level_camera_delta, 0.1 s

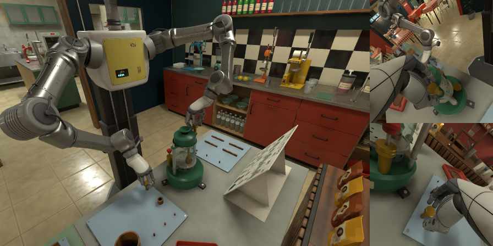R -186 641 589, 0 100 0, 75 0 -66, 39, tips 14 23 134, 26 78 135, 7 78 135, -11 43 71. L 50 419 741, 0 100 1, 88 -1 47, 32, tips 15 -27 134, 26 -75 136, 7 -75 136, -11 -44 71. Base. Camera 700, 0 48 88, 100 0 0

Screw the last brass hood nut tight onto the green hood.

R500500500500500500499t500501500i500500500m500500500r500500500 L499499501498448500500t500500500i500500500m500500500r500500500 B500500500
